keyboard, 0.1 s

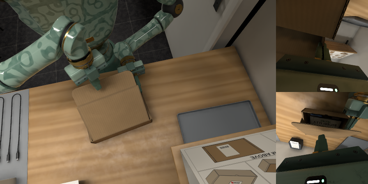R -173 535 213, 8 96 -25, 76 10 64, 0. L -36 655 237, 33 0 -94, 94 1 33, 2. Base. Camera 1578, -6 94 33, 100 6 0

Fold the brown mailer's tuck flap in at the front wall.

R> a1 f4 w2 L> x2
